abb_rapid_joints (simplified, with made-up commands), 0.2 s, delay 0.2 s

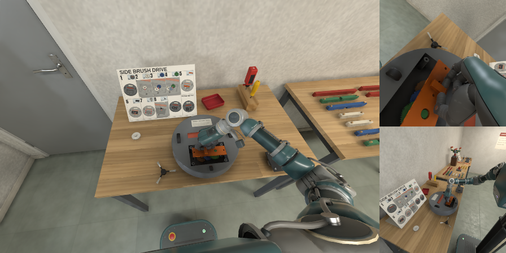R joints 23 45 -36 99 86 -74 -64, 433 -128 871, -3 7 -100, -2 100 7, 3, tips 18 34 106, 18 58 108, 7 45 63, -10 42 56, -22 42 51. Torso joints 780. Base. Camera 125 -15 1492, 58 -8 -81, -14 -99 0
MoveAbsJ [23.4,45.0,-36.0,99.0,86.4,-73.8,-64.1], v10, fine, tool0;
g_MoveTo 2.8;
Set_thumb [17.9,33.6,106.1];
Set_index [18.3,58.1,107.7];
Set_middle [6.5,44.6,62.8];
Set_ring [-10.0,41.5,56.3];
Set_little [-21.8,41.7,50.7];
Set_torso [779.5];
Set_base [0.0,0.0,0.0];

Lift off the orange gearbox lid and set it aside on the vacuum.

MoveAbsJ [34.8,37.6,-37.5,83.5,86.9,-79.6,-68.8], v400, fine, tool0;
g_MoveTo 0.0;
Set_thumb [18.7,41.0,102.2];
Set_index [20.5,49.6,103.9];
Set_middle [6.5,44.2,63.0];
Set_ring [-10.0,43.5,55.4];
Set_little [-21.4,41.8,50.5];
Set_base [0.1,-0.1,0.0];
